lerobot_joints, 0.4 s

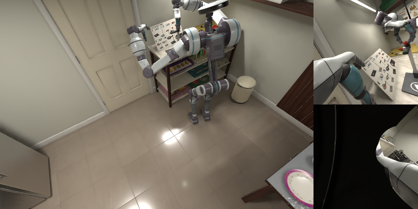R joints 121 9 -70 94 130 -98 -68, 502 174 1185, 0 1 -100, -95 30 0, 42, tips 21 27 153, 34 89 154, 9 89 154. L joints 30 54 47 113 102 -87 -17, 529 529 1160, 29 -39 -87, -76 45 -46, 119, tips 21 14 152, 30 -130 154, 6 -130 154. Torso joints 417. Base. Camera -1176 701 1976, 63 -5 -77, -22 -97 -11
{"right_j1.pos": 121.1, "right_j2.pos": 9.0, "right_j3.pos": -69.5, "right_j4.pos": 93.9, "right_j5.pos": 129.9, "right_j6.pos": -97.9, "right_j7.pos": -67.5, "right_grip.pos": 35, "right_thumb_x.pos": 20.9, "right_thumb_y.pos": 26.9, "right_thumb_z.pos": 152.9, "right_index_x.pos": 33.6, "right_index_y.pos": 88.8, "right_index_z.pos": 154.4, "right_middle_x.pos": 9.2, "right_middle_y.pos": 88.8, "right_middle_z.pos": 154.3, "left_j1.pos": 30.3, "left_j2.pos": 54.3, "left_j3.pos": 46.8, "left_j4.pos": 112.6, "left_j5.pos": 102.4, "left_j6.pos": -87.3, "left_j7.pos": -16.8, "left_grip.pos": 100, "left_thumb_x.pos": 21.4, "left_thumb_y.pos": 13.5, "left_thumb_z.pos": 151.9, "left_index_x.pos": 29.9, "left_index_y.pos": -129.6, "left_index_z.pos": 153.6, "left_middle_x.pos": 5.8, "left_middle_y.pos": -130.1, "left_middle_z.pos": 154.5, "t1.pos": 417.3, "forward.pos": 0.0, "left.pos": 0.0, "turn_left.pos": 0.0}

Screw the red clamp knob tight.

{"right_j1.pos": 121.4, "right_j2.pos": 7.6, "right_j3.pos": -69.9, "right_j4.pos": 92.3, "right_j5.pos": 130.8, "right_j6.pos": -100.8, "right_j7.pos": -70.6, "right_grip.pos": 11, "right_thumb_x.pos": 20.9, "right_thumb_y.pos": 37.5, "right_thumb_z.pos": 152.9, "right_index_x.pos": 33.6, "right_index_y.pos": 78.1, "right_index_z.pos": 154.4, "right_middle_x.pos": 9.2, "right_middle_y.pos": 79.7, "right_middle_z.pos": 154.4, "left_j1.pos": 30.3, "left_j2.pos": 54.2, "left_j3.pos": 46.9, "left_j4.pos": 112.6, "left_j5.pos": 102.4, "left_j6.pos": -87.3, "left_j7.pos": -16.9, "left_grip.pos": 100, "left_thumb_x.pos": 21.4, "left_thumb_y.pos": 13.5, "left_thumb_z.pos": 151.9, "left_index_x.pos": 29.9, "left_index_y.pos": -129.6, "left_index_z.pos": 153.6, "left_middle_x.pos": 5.8, "left_middle_y.pos": -130.1, "left_middle_z.pos": 154.5, "t1.pos": 417.8, "forward.pos": -0.1, "left.pos": 0.0, "turn_left.pos": 0.0}
